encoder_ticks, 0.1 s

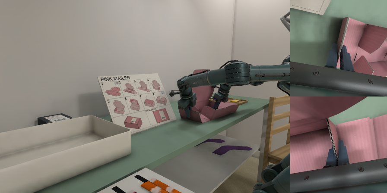R joints 75 20 -85 95 54 -87 81, 514 -40 18, 38 -4 -92, -11 -99 -1, 2. L joints 91 56 -103 80 117 -64 11, 534 283 40, 9 -45 -89, -10 -89 44, 8. Torso joints 312. Base. Camera 0 1288 331, 64 -75 -17, -76 -65 0
2897,2275,1078,3130,2658,1060,2975,2,3082,2683,876,2955,3383,1317,2169,8,312,0,0,2048

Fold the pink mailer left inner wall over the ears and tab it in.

2885,2274,1069,3116,2651,1077,2967,0,3082,2681,876,2954,3383,1318,2170,5,311,0,0,2048
